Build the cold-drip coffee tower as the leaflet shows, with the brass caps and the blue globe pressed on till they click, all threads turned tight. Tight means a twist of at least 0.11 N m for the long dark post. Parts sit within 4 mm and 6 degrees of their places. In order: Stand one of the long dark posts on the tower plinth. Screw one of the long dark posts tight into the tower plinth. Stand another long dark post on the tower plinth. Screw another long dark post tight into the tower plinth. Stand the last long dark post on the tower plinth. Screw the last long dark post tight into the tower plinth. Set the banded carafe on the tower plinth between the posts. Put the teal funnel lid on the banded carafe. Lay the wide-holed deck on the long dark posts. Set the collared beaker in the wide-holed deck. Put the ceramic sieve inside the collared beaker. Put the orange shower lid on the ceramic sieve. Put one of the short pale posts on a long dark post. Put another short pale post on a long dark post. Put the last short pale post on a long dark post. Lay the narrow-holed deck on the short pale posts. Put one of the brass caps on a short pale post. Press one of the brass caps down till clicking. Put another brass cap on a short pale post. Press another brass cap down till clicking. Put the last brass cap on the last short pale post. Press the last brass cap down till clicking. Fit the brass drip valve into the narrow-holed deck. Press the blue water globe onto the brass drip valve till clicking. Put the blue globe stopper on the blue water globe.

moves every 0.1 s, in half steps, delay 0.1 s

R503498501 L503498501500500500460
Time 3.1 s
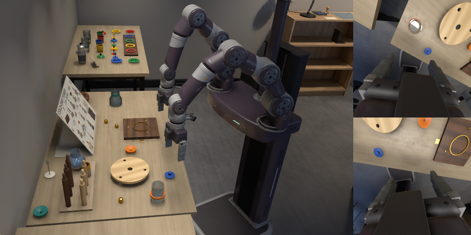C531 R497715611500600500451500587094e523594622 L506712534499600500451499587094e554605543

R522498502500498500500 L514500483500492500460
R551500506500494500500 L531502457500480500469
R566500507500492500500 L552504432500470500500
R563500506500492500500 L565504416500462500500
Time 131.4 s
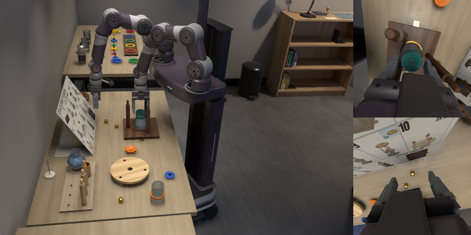C531 R396741681498600500490500600084e423620690 L461741665501599484401499485068e489624657

R435508593502452499500 L508400466502506499500
R435508593502454499500 L516408438503504498500
R435508593503454501500 L523428414503504498500
R435506593503452501500 L525452397502506499500
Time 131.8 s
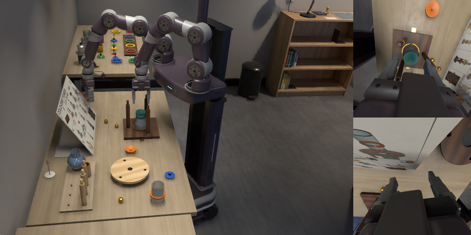C531 R384743698499600499460501592084e417626705 L462725660501599485401499488068e497608648

R437508592503452501500 L525472390502506499510
R436516591503454501500 L527482384502506499500
R442524581503460501500 L527488384502506499500
R461532556501474502500 L528494381500504500500
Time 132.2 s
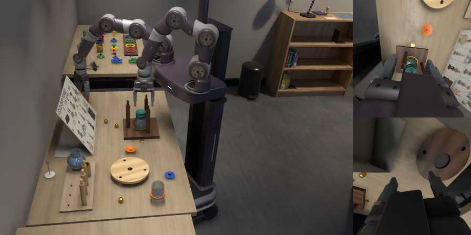C531 R367746721501600499428501569084e413636718 L468715634500599489400499493078e505600634

R479534532501490502500 L529500380500504500500
R493522513 L530506382502506499500
L529510383502506499500
R502498499501500502500 L526514382500506500500
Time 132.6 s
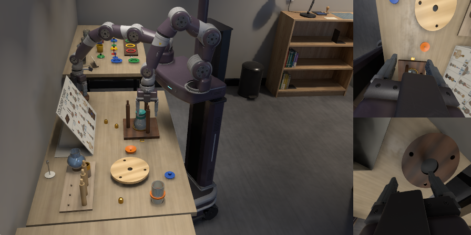C531 R361752729501600499420501560084e411647723 L473715609500600492400499497078e507598621

L527518384500506500500
R502498499 L527522384502504499500
L525526385502504499500
L527530384500506500500
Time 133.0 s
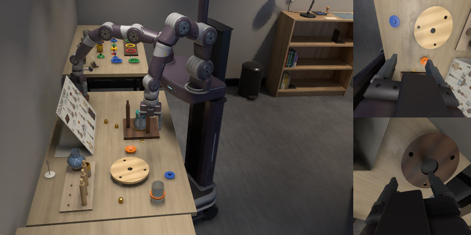C531 R361752729500600500420500560084e411647723 L478719584499600495400499501078e505601606

L527534384500506500500
L526536387500506500500
L526538387499506498500
L527542389501504497500
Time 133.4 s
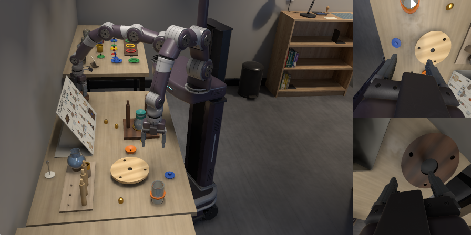C531 R361752729500600500420500560084e411647723 L483727559499600497400499505078e506609588

L525544390502504499500
L525546392500506500500
L524546400500506500500
L520536420500504500500
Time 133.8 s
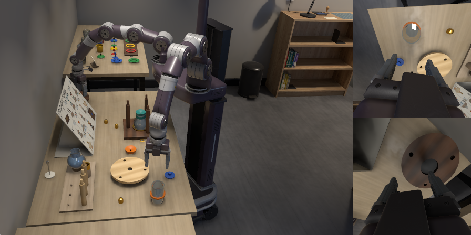C531 R361752729500600500420500560084e411647723 L488735538500600499400500508078e508623572

L514526444500502500500
L507512471
hold
L502498499
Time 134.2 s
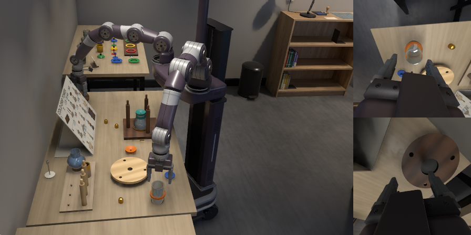C531 R361752729500600500420500560084e411647723 L491743523500600501401500511078e510633565

hold
L503500501
hold
R502498499
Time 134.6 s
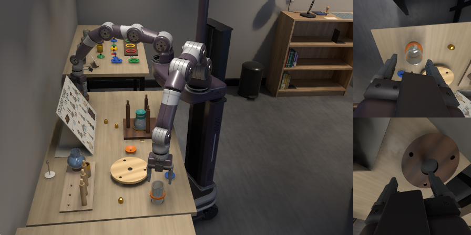C531 R361752729500600500420500560084e411647723 L491743522500600500401500511078e510633565

hold
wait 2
R502522499
R502546499
R502554499
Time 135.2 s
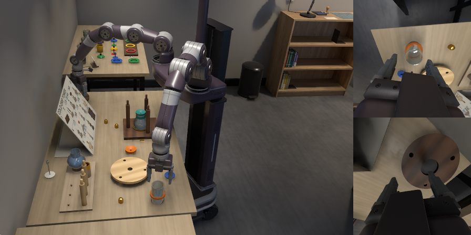C531 R361754729500600500420500560084e411649723 L492743522500600500401500511078e510633565

R501548502
R501536502
R503524501
R503512501
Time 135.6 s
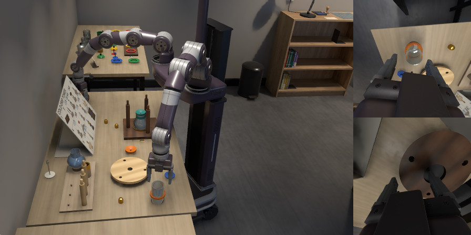C531 R361765729500600500420500560084e411659723 L491743522500600500401500511078e510633565

R503502501501498502471
hold
R502498499500500500500
hold
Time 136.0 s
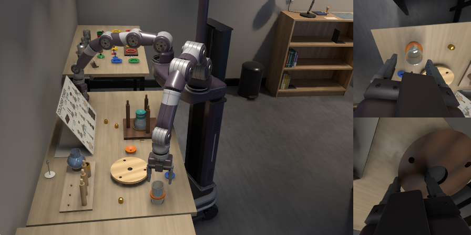C531 R361766729500600500420500559066e411661723 L491743522500600500401500511078e510633565

hold
hold
R501466502
R503432501
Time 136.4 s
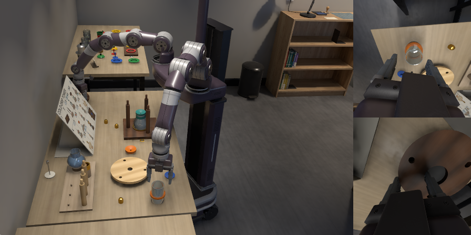C531 R361766729500600500420500560066e411661723 L491743522500600500401500511078e510633565

R506402499
R517388497500498500500
R535386492500482500500
R555398488500466500500
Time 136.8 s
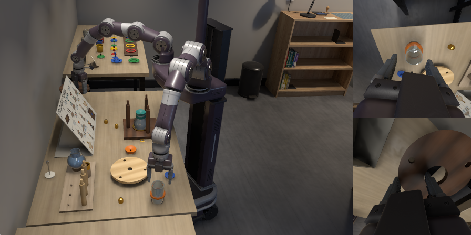C531 R363748728499600500419500559066e412642722 L491743522500600500401500511078e510633565

R578418484499454498500
R594436480501444497500
R604450476501442497500
R609458474501442497500
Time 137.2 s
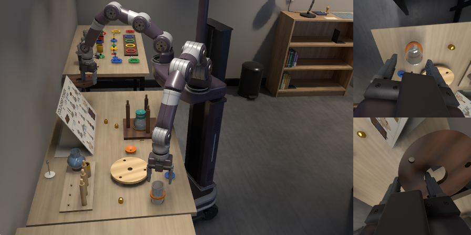C531 R381730725499600500403499524066e421618721 L491743522500600500401500511078e510633565

R609464469499440498500
R607466466499440498500
R606468464500442500500
R607468458500442500500
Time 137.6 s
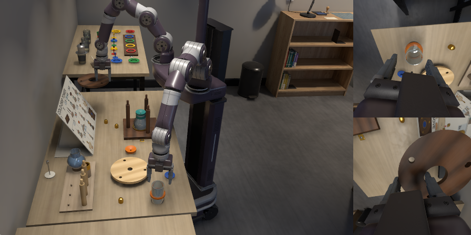C531 R404722718499600500402499480066e432603717 L491743522500600500401500511078e510633565

R604470453499440498500
R600472446499440498500
R595474440499442498500
R592476435499442498500
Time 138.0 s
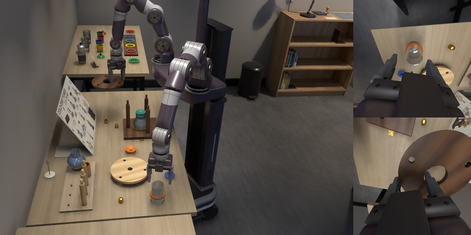C531 R423717709499600500417499444066e445593710 L492743522500600500401500511078e510633565

R590478427499440498500
R584482421499440498500
R576486414499440498500
R567490407497440499500
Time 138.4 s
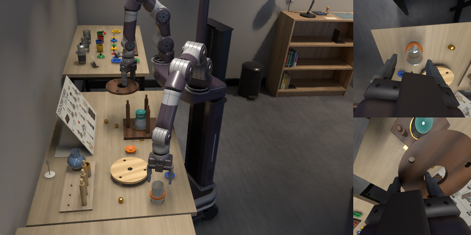C531 R444712691500600501454501411066e458587699 L492743522500600500401500511078e509633565

R562494401497442499500
R558496399497442499500
R556496395496440497500
R556498395496440497500
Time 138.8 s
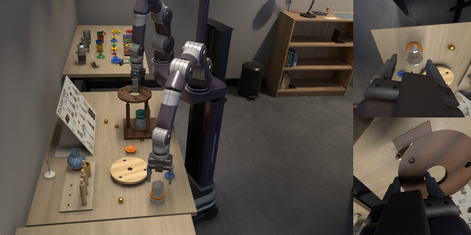C531 R456711673499600502492502400066e468587686 L492743522500600500401500511078e509633565

R553504402496444497500
R548510409496450497500
R536522437496468497500
R522530465497484499500
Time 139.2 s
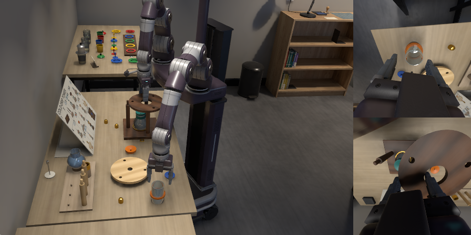C531 R467713651499600501533501406066e475590674 L492743522500600500401500511078e509633565

R508522486
hold
hold
hold
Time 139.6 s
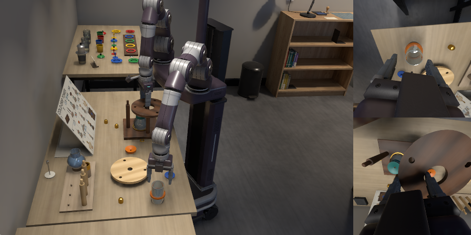C531 R470717647499600501540501408066e476594668 L491743522500600500401500511078e509633565

hold
R489498529e494502526
R478500558
R471500580497500499500
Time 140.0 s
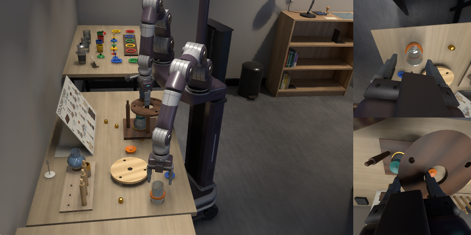C531 R468718650500600500540500408066e475594670 L492743522500600500401500511078e510633565

R467500589e472490543
R466502590
R466502587
R473500575
